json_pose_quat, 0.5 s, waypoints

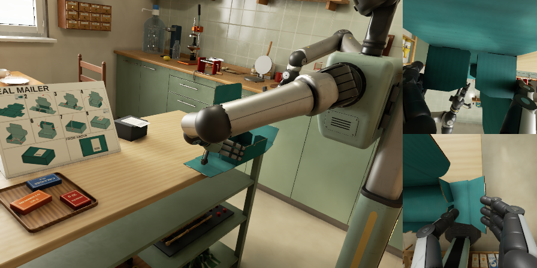R 470 -209 959, 31 6 -95, 1 -100 -6, 41, tips 0 -30 145, 23 28 147, 0 28 147, -23 28 147. L 477 100 877, -2 -90 -44, 100 0 -5, 126, tips 0 91 135, 23 -88 138, 0 -89 137, -23 -88 137. Base. Camera -185 1118 1380, 58 -74 -35, -75 -65 12
{"right": {"position": [0.470, -0.209, 0.959], "rotation": [0.031, -0.987, -0.002, -0.156], "gripper": 0.041, "thumb": [0.000, -0.030, 0.145], "index": [0.023, 0.028, 0.147], "middle": [0.000, 0.028, 0.147], "ring": [-0.023, 0.028, 0.147]}, "left": {"position": [0.477, 0.100, 0.877], "rotation": [0.357, 0.591, 0.610, -0.389], "gripper": 0.126, "thumb": [0.000, 0.091, 0.135], "index": [0.023, -0.088, 0.138], "middle": [0.000, -0.089, 0.137], "ring": [-0.023, -0.088, 0.137]}, "base": [0.000, 0.000, 0.000]}

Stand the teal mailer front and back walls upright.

{"right": {"position": [0.462, -0.307, 0.922], "rotation": [0.213, -0.965, -0.028, -0.151], "thumb": [0.000, -0.031, 0.145]}, "left": {"position": [0.477, 0.099, 0.876], "thumb": [0.000, 0.090, 0.135], "middle": [0.000, -0.087, 0.138]}}
